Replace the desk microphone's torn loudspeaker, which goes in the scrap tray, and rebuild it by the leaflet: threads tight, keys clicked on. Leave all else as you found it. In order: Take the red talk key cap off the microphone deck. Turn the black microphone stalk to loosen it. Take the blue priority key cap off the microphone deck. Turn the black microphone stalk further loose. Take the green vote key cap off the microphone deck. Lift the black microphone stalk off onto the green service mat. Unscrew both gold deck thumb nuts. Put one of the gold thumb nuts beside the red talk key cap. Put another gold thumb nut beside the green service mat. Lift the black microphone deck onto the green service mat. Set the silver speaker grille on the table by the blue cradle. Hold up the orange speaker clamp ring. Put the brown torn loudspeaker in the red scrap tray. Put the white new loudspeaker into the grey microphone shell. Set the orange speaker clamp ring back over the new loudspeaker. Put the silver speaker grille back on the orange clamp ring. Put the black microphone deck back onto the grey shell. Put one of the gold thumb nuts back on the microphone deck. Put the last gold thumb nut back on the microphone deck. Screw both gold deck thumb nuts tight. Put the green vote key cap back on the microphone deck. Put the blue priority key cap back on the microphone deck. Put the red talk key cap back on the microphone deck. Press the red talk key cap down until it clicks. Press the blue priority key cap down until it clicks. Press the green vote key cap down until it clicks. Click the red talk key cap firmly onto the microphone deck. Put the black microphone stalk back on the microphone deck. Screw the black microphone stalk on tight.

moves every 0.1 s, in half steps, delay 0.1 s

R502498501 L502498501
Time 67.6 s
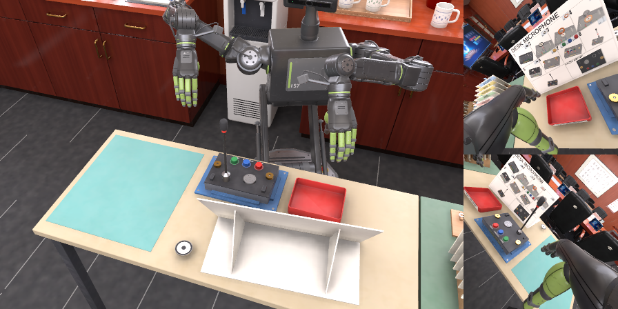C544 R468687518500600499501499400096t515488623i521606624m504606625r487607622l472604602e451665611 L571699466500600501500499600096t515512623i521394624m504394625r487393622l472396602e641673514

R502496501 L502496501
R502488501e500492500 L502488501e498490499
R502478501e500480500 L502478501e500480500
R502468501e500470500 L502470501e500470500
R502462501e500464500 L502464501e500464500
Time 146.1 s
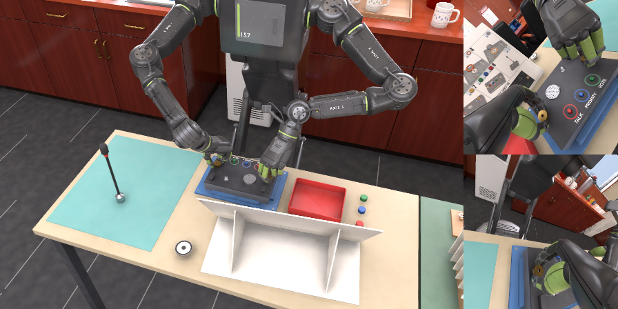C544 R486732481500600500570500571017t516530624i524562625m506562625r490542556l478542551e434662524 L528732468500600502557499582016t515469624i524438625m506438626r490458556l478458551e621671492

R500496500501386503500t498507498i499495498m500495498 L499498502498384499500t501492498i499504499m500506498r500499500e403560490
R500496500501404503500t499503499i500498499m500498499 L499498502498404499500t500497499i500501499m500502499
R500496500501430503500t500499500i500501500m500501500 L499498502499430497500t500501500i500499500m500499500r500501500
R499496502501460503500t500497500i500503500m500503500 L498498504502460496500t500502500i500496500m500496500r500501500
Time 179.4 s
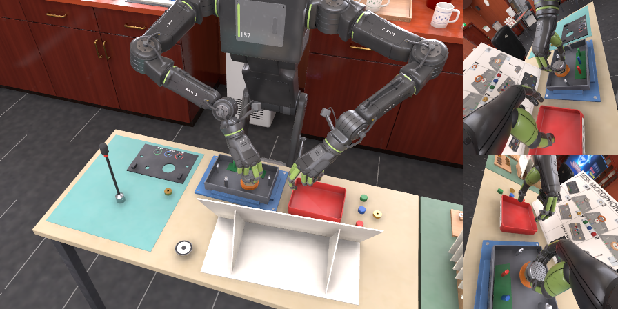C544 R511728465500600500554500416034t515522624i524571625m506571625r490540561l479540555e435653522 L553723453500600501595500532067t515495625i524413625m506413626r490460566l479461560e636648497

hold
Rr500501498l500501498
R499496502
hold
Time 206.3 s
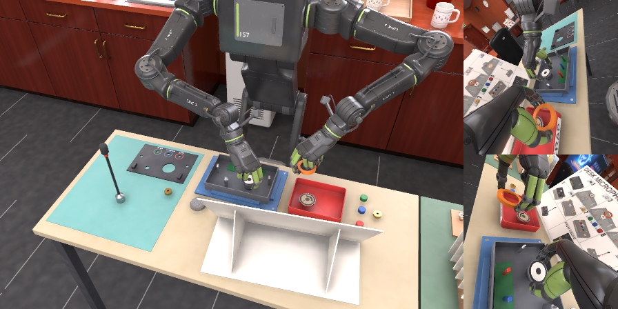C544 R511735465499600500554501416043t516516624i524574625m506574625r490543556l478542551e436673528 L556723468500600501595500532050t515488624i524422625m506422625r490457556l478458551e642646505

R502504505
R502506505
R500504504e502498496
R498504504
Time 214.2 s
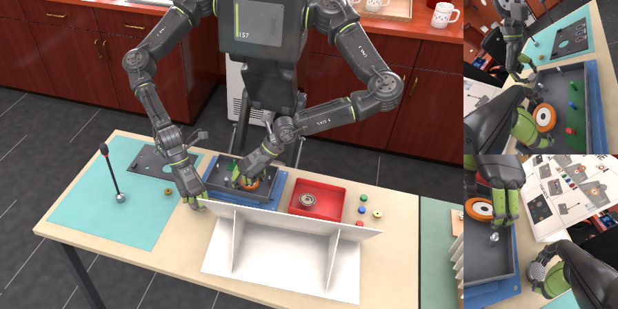C544 R470743450499600500554501416034t515521624i524570626m506569625r491540558l479539553e426671535 L512738467501600500595499533067t515495624i524412625m506412626r490459563l479461556e607664482

Ri499492498r499501499l500501499 Lr500500502l500500502
Lr500501501
Lr500501501
Rr500502499l500501499
hold
hold
hold
R501498503
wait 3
R501494503
R501486503
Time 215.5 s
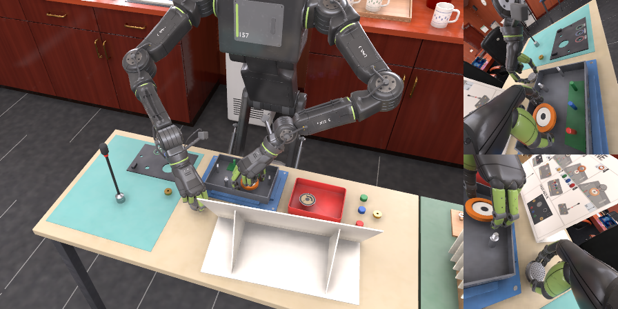C544 R470743450499600500554501416034t515521624i524570626m506569626r490543556l478541551e426671535 L512738467500600500595499533067t515495624i524412625m506412626r490460566l479461559e607664482

R501480503e495486496
R501476503
R501478503
R499484502
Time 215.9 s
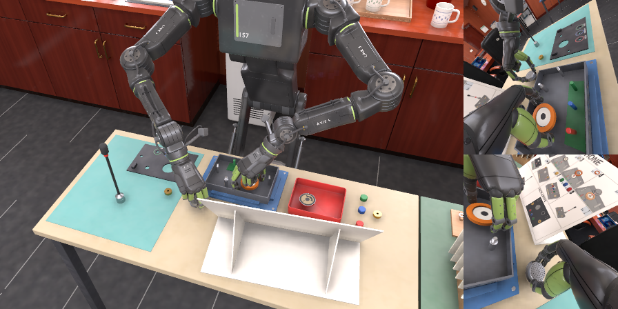C544 R470739450499600500554501416034t515521624i524570626m506569626r490543556l478541551e425669535 L512738467501600500595499533067t515495624i524412625m506412626r490460566l479461559e607664482

hold
hold
Rt503516496l500501500
L501496503
L501486503
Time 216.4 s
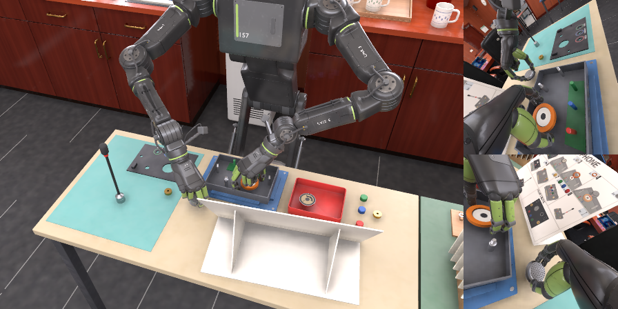C544 R470738450499600500554501416034t515521624i524570626m506569626r490543556l478541551e424668535 L512738467500600500595499533067t515495624i524412625m506412626r490460566l479461559e607664482

R501496503 L499472502
R501484503 L499456502e502470492
R503466504 L504446502e506462492
R514450509t500516497 L516448499500502500500e518468500
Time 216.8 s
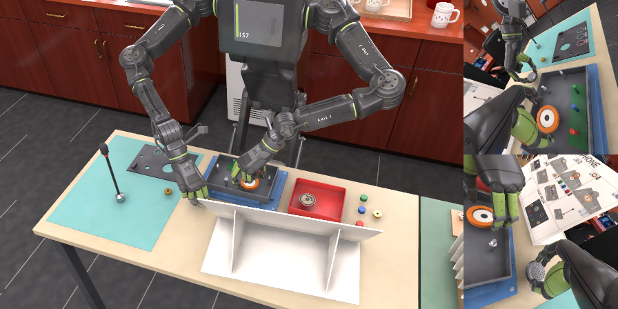C544 R470737450499600500554501416034t516521624i524570626m506569626r490543556l478542551e424668535 L512732467500600500595500533067t515495624i524412625m506412626r490460566l479461559e607660481

R531442515 L531460495
R558450523 L553476487500504500500
R580466531 L573492481502508501500
R597482537 L585498478502508501500
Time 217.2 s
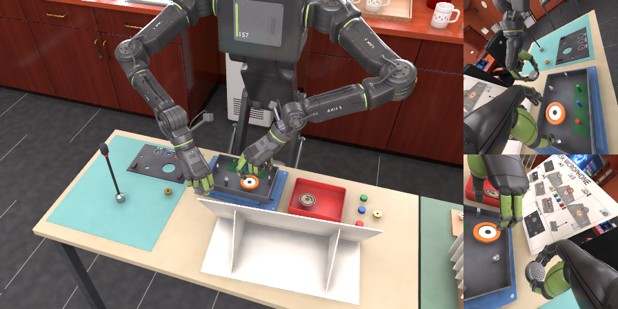C544 R477726453499600500554500416034t515521624i524570626m506569626r490543556l478542551e422663534 L519724465501600500595499531067t515495624i524412625m506412626r490460566l479461559e614654483

R604492538 L591500477500508500500
R601498539 L587498479500508500500
R595500538e539512474 L578498480500506500500
R574502531 L555498486501506498500
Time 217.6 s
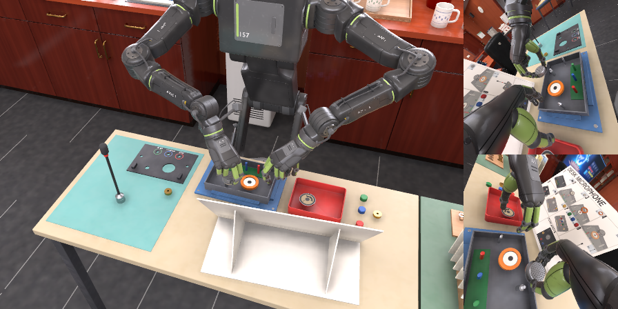C544 R496724459499600500554500416034t515521624i524570626m506569626r490543556l478542551e428665530 L536724460500600500597500526067t515495624i524412625m506412626r490460566l479461559e628650491

R551508522 L537498491501504498500
R526520515 L517498497
R508528506
R498528504
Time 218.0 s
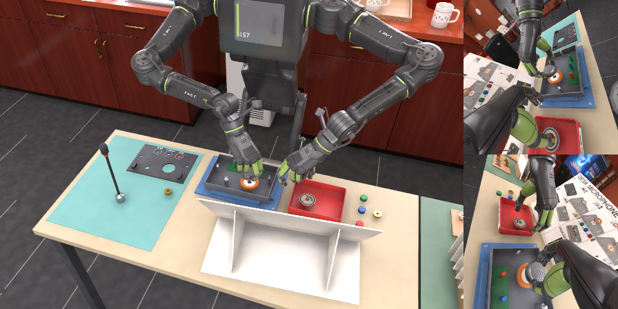C544 R512727465499600500554501416034t515521624i524570626m506569626r490543556l478542551e435668527 L547724457500600501597500522067t515495624i524412625m506412626r490460566l479461559e633650495

R498522504 L498498504500500500500
R499514502494500495500
R501508503488500492500
R499504502490500493500
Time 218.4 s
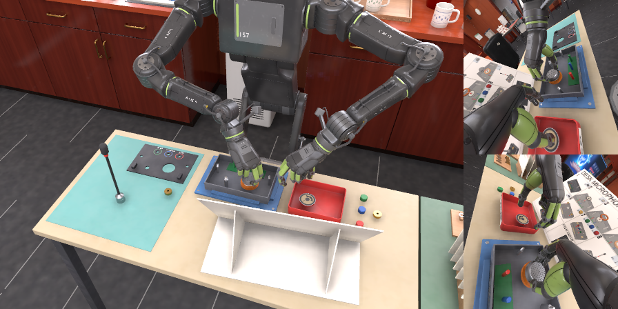C544 R512732465501600499554498416034t515521624i524570626m506569626r490543556l478542551e435672528 L547724457500600501598500522067t515495624i524412625m506412626r490460566l479461559e633650495

R498502504
R496500503
R498500504
R498500504501500503500
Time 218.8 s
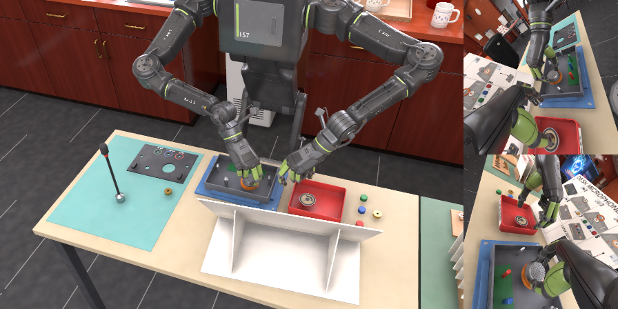C544 R512734465504600494554493416034t515521624i524570626m506569626r490543556l478542551e434674530 L547724457500600501597500522067t515495624i524412625m506412626r490460566l479461559e633650495

R498498504503500504500
R499498502506500505500
R500500500510500507500t501512498i499494499m500494498
Rt500504500i500498500m500498500
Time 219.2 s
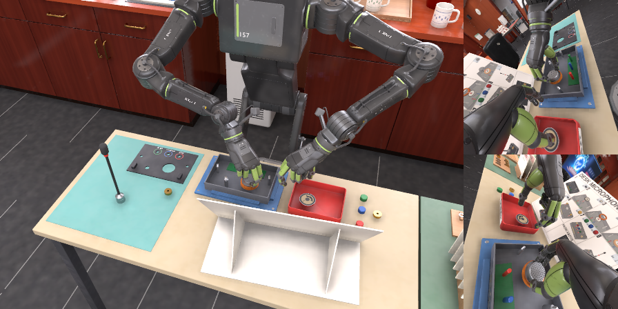C544 R511734465502600496554496416034t515521624i524570626m506569626r490543556l478542551e435673529 L547724457500600501597500522067t515495624i524412625m506412626r490460566l479461559e633650495

R501500503t500499500i500501500m500501500
Rt500497500i500503500m500503500
Rt500495500i500505500m500505500
R498498504t500491500i500510500m500512500r500498504l501498504
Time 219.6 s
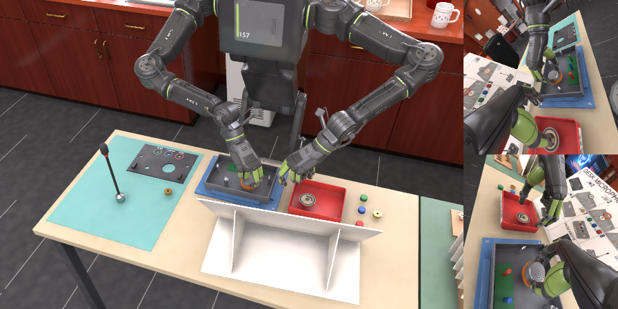C544 R512734465499600500554500416037t515519625i524571626m506571626r490543556l478542551e436672528 L547724457500600501597500522067t515495624i524412625m506412626r490460566l479461559e633650495

Rt500495500i500508500m500509500l500499503
Rr500498507l501498506
Rt500501500i500501500m500500499r500500504l500499503
Rr500500504l500500503
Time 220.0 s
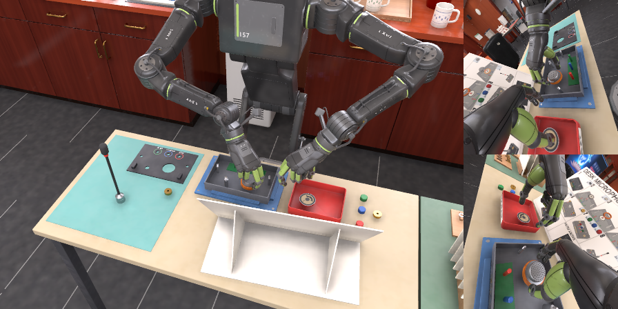C544 R512734465499600500554500416054t515512625i524580626m506581626r490541560l478540555e436672528 L547724457500600501597500522067t515495624i524412625m506412626r490460566l479461559e633650495

Rr500500502l500500502
Rr500500502
Rr500500502
Rl501500501
Rr500499501
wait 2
R499484502
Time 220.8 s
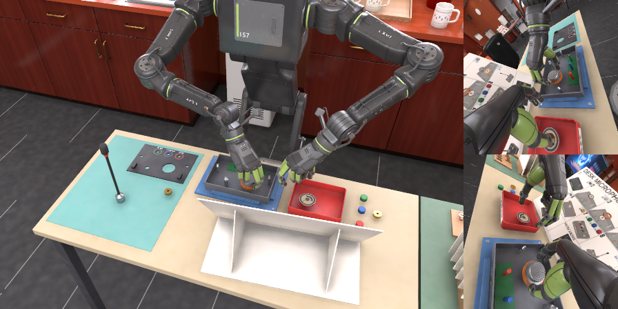C544 R512734465499600500554500416052t515513625i524580626m506580625r490540566l479540559e436672528 L547724457500600501597500522067t515495624i524412625m506412626r490460566l479461559e633650495

R498470504l500499501
R494460504e490474493
R487460505500498500500t500506500i500494500m500494501 L496498503
R468474511500494500500t500512500i500487500m500488501 L487496505500502500500
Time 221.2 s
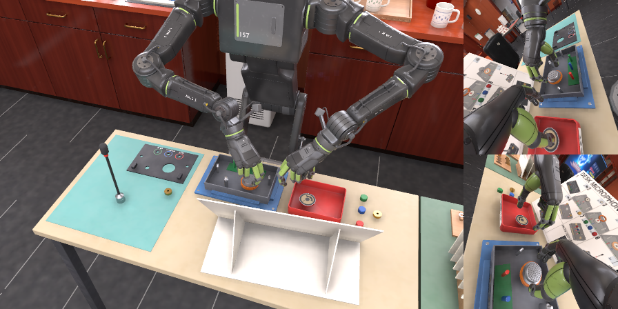C544 R511729465499600500554500416052t515513625i524580626m506580625r490540566l479539560e435669527 L547724457500600501597500522067t515495624i524412625m506412626r490460566l479461559e633650495

R446490516500490500500t500512500i500487500m500488500 L474496508500504500500
R424496521501486498500t500506500i500493500m500494500 L452498513500508500500e472502476
R408498527501482498500t500504499i500497499m500496499 L432498518500512500500t500494500i500507500m500506500e454500463
R392498531500478500500t500503499i499497499m500497499l500500499 L413498525498514499500t500488500i500513500m500512500
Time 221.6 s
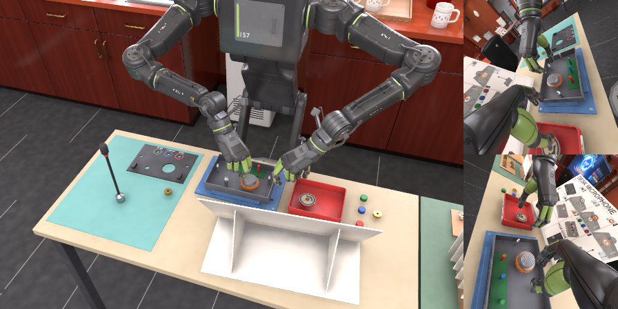C544 R500726468500600500560500420029t515524625i524568626m506568626r490540566l479539560e425665533 L542724458500600501598500519067t515495624i524412625m506412626r490460566l479461559e629650492

R382500535502476501500t501509498i499494499m500494498r500501498l500501498 L400496528498516499500i500513500m500512500
R372498537502476501500t500502500i500499500m500499500r500501500l500501500 L388496531500520500500t500489500i499512500m500512500
R368498539500474500500t501509498i500496499m500496499r500500498l500501499 L378498533500522500500t500490500i499511500m500511500
R364498540500472500500t500497501i500503501m500503501r500500501l500500501 L373498535500522500500t500491500i500505500m500506500e386514459
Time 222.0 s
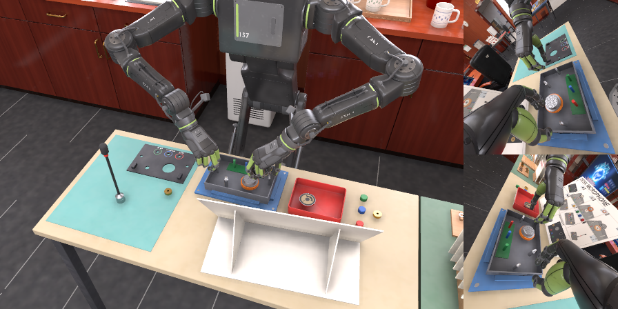C544 R478726474499600500571501430019t515530623i523563625m506564624r490540565l479539559e410659547 L524724463500600501600500508045t515484625i524425625m506424626r490460566l479461559e614652482

R364498540500472500500 L367498537499522502500t500497500i500504500m500505500e379508467
R369498538500472500500m500503501 L368498535499522502500t500496500
R376504538502474501500r500500501 L373498535499522502500t500496499i500503500m500504499
R384514534502476501500 L380500534499520502500t500497500i500501500m500501500
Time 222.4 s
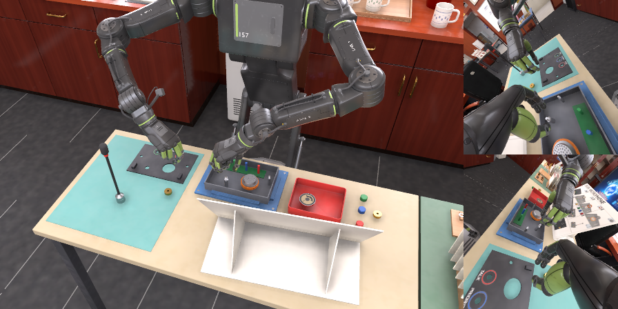C544 R445726484499600500585500447023t515528624i523566626m506566625r490541566l478539559e402658563 L491724471501600501599500489027t515475625i524433625m506433626r490460566l479461559e587655475

R397526531500478500500e498506508 L389506529499520502500t500499500
R413536525500480500500 L401518526499518502500m500499500
R428540521499484502500 L416532524499514502500
R453534515501488503500 L436540518497510501500
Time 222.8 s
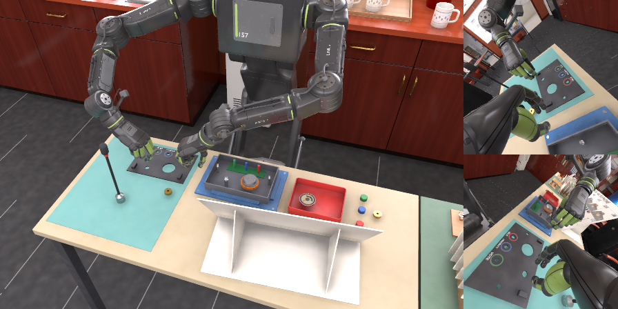C544 R421731491500600500592500462023t515528624i523566626m506566625r490540566l478539560e401659567 L466727478500600502597500474023t515473624i524434625m506434626r490460566l479461559e562661478

R471524510501494503500 L456542513497508501500e438526533
R487510505 L477534507e459520525
L492522503499502502500e479516517
L501510503e488510507
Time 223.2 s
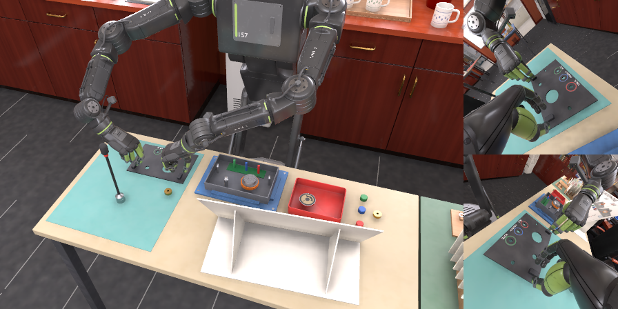C544 R413738493499600500594501467023t515528624i523566626m506566625r490540566l478539560e403662566 L455735480501600501595500468023t515473624i524434625m506434625r490460566l479461559e548667484

hold
hold
hold
hold
hold
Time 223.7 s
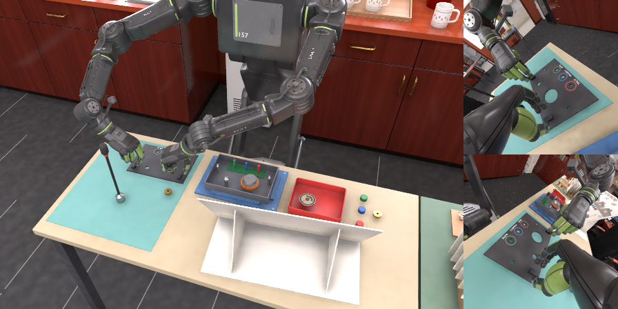C544 R413738493499600500594501467023t515528624i523566626m506566625r490540566l478539560e403662566 L454737480500600501595500467023t515473624i524434625m506434625r490460566l479461559e547668485

hold
R506496501500498500500 L506496501
hold
hold
R502498501
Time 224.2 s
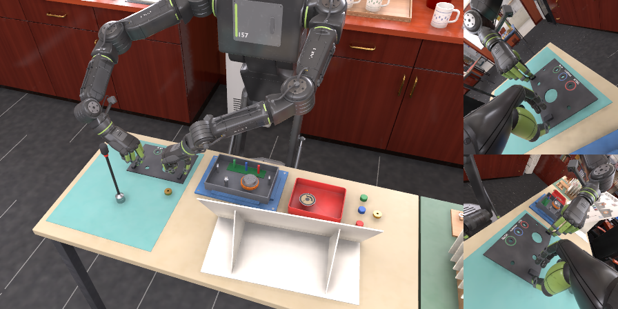C544 R413737493499600500595501468023t515528624i523566626m506566625r490540566l478539560e403662566 L455737480500600501595500468023t515473624i524434625m506434625r490460566l479461559e548668485

hold
R502500501 L504500502
R504504502 L504504502
R504510502 L502510501
R502516501 L501516503
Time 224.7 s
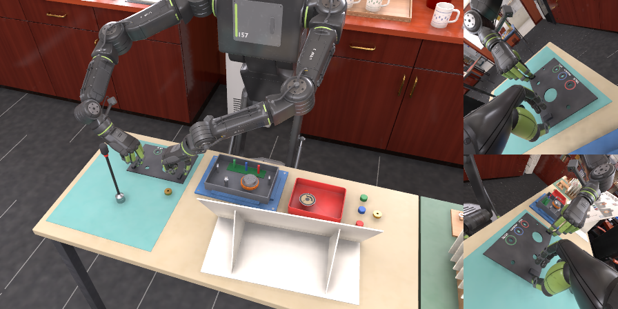C544 R413739493499600501595501468023t515528624i523566626m506566625r490540566l478539560e403663565 L455738480500600501595500468023t515473624i524434625m506434625r490460566l479461559e548668485

R502516501 L503518504
R502512501 L504514502
R504506502 L504506502
hold
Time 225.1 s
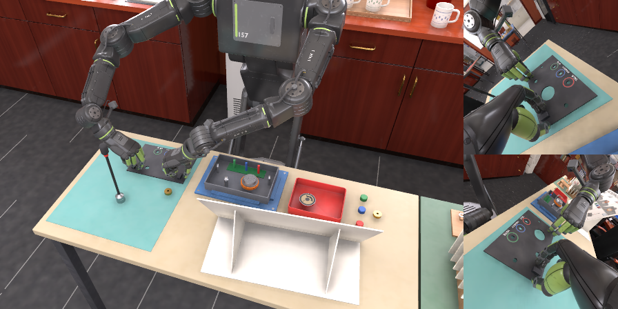C544 R413742493499600501595501468023t515528624i523566626m506566625r490540566l478539560e404665564 L455742480500600501595500468023t515473624i524434625m506434625r490460566l479461559e547670486

R502498501
Rt500505500i500494500m500495500 Lt500495500i500505500m500505500
L502498501
Ri500493499m500495500 Lt500495500i500505500m500505500
Rt500504500i500493499m500495500 Lt500495500i500505500m500505500
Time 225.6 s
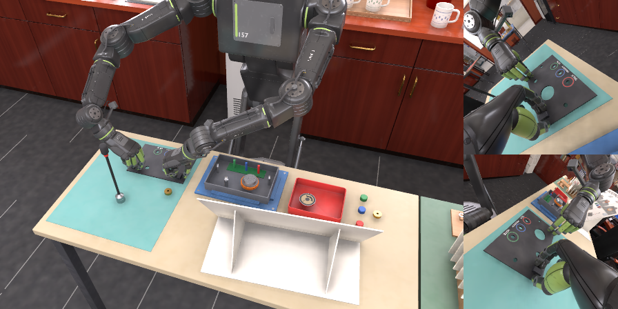C544 R413743493499600500595501468016t515531624i523562626m506563625r490540566l478539560e404665564 L455742480500600501595500468017t515469625i524437625m506437625r490460566l479461559e547671487

Rt500504500i500494500m500495500 Lt500495500i500505500m500505500
Ri501500500m500495500 Lt500495500i500505500m500505500
Rt500501499i500498499m500499499 Lt500499499i500502499m500501499
Rt500509497i499494498m500496498r500500499l501500499 Lt501491497i499505498m500504498r500500499l500499499
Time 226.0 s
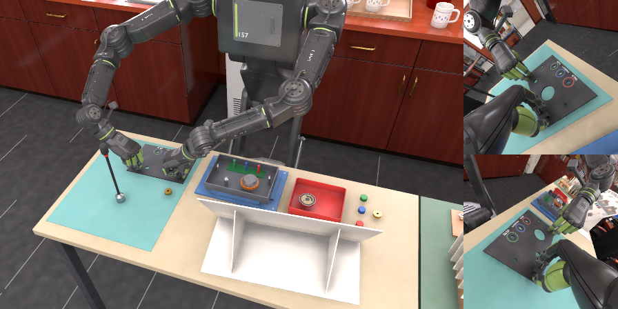C544 R413742493499600500595501468009t515534625i524558626m506558626r490540566l478539560e404665564 L454742480500600501595500468009t515466625i524441626m506441626r490460566l479461559e547671487

Rt501516494i498490497m499493496r500500497l501500497 Lt501483493i498508496m500508495r500500497l501499498
Rt502521492i497488495m499490495 Lt502479492i498511496m499510495l501499497
Rr500500497 Lm499510495r500500497
Rr500500497l500500498 Lr500500497l500500498
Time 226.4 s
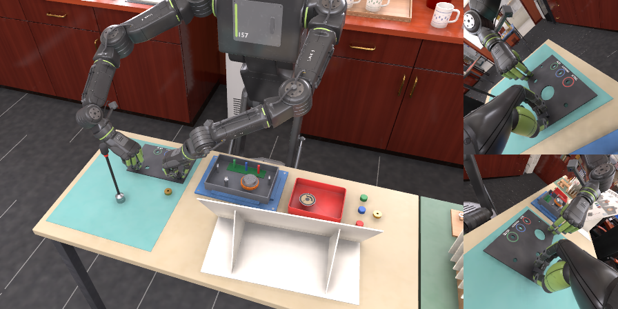C544 R413743493499600501595501468007t515536624i524557625m506558625r490540563l479539557e404665564 L455742480500600501595500468007t515464624i524442625m506442625r490460563l479460557e547671487

Ri498488496l500500498 Lr500500497l500500498
Rr500500497l501501498 Lr500500497l500500498
Rr500500497l501501498
Lr500499497l500499498
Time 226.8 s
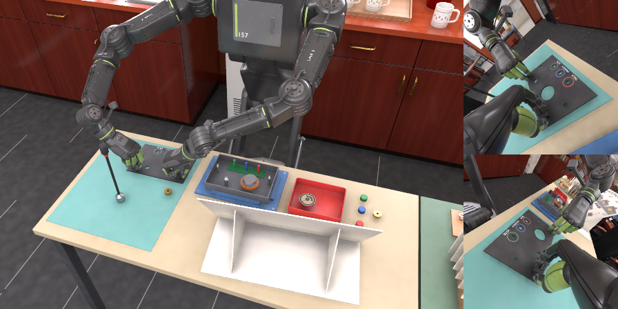C544 R413743493499600501595501468007t515536624i524557626m506558625r490540560l479540555e404665564 L455742480500600501595500468007t515464624i524442625m506442625r490460560l479460554e547671487

R502494501505500498500r500501497l500500498 L504494500505500498500
R502490501511500496500 L503490499511500496500
R502478501 L503478499508500497500i497511496r499499498l500499498
R504466500504500500500t502519493r499501499l500501499 L506466501
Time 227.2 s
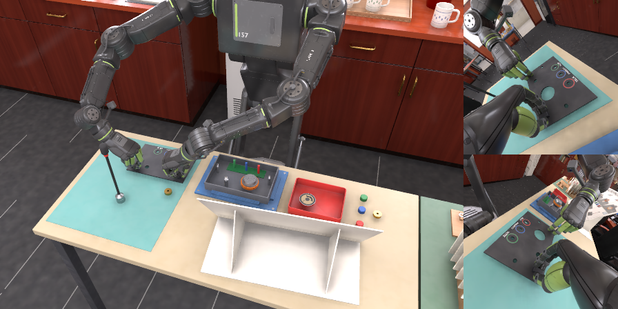C544 R413741493501600505595500468007t515536624i524557626m506558625r491541557l479540552e405665562 L455741480502600506595500468007t515464624i524442625m506442625r490459557l479459552e545671487

R520448496 L520448496
R537436491e490470502 L538436489r500498499e540466468
R562438481i498488495r500501499l500501499 L562438481e560462462
R584450471 L586450472e579472464
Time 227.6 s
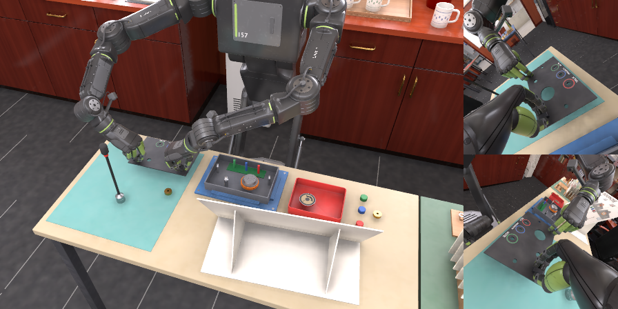C544 R418730491501600506594501467007t515536624i524557626m506557625r490542557l479541552e403660563 L460730478502600505595500467007t515464624i523442625m506442625r490458556l478458551e551666482

R603470465 L604470463e592486473
R615488462500502500500 L617488458e597496482
R626496458 L627498456e602500491
R629498457 L630500455e600500499
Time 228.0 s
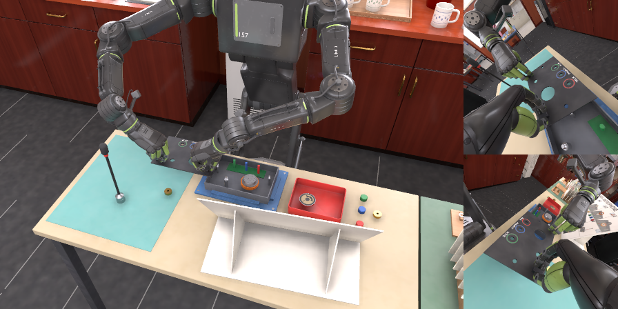C544 R441726482501600506594501466007t515536624i524557626m506557625r490542556l478542551e405658557 L483725470502600505595500468007t515464624i523442625m506442625r490457556l478458551e572661476

R628498459498500499500 L627498456e597496506
R621500460 L622500458501502498500e585496512
R607502465 L608502463e569496513
R592504470 L592504468
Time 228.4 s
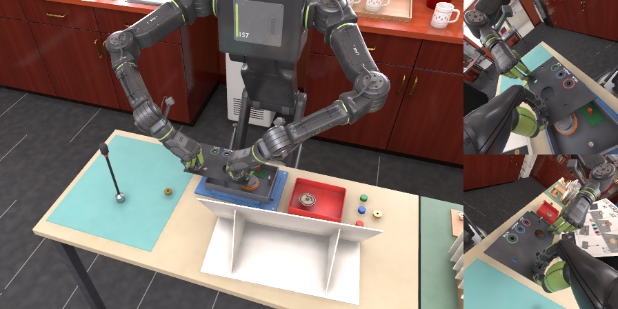C544 R468726472501600506594500467007t515536624i524557626m506557625r490542556l478542551e413660543 L510725460502600506594500467006t515464624i523442625m506442625r490457556l478458551e595660477

R568504479 L568504477
R544502487 L544502486
R520502496 L520500494500500500500
R504502500 L504500500
